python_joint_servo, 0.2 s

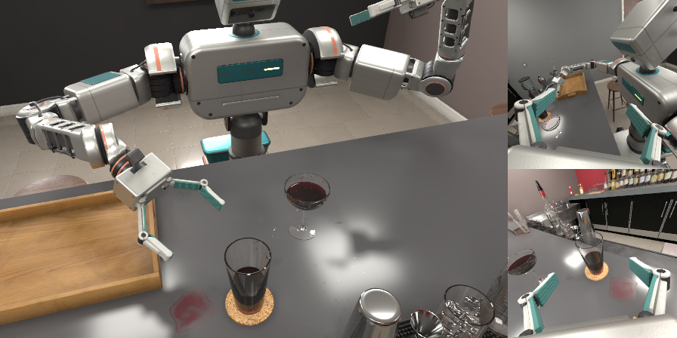R joints 87 62 -75 101 -96 45 -17, 695 -257 153, 66 60 -44, 67 -74 0, 144. L joints 79 52 -13 106 -71 105 -71, 339 226 415, -9 -95 -30, -89 21 -40, 144. Torso joints 348. Camera 1211 -278 694, -76 20 -61, 26 97 -1
right.servo_j([1.521, 1.086, -1.305, 1.765, -1.675, 0.793, -0.293])
right.gripper.move(0.144)
left.servo_j([1.375, 0.914, -0.236, 1.854, -1.238, 1.840, -1.236])
left.gripper.move(0.144)
torso.move(0.348)

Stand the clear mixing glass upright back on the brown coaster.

finish()
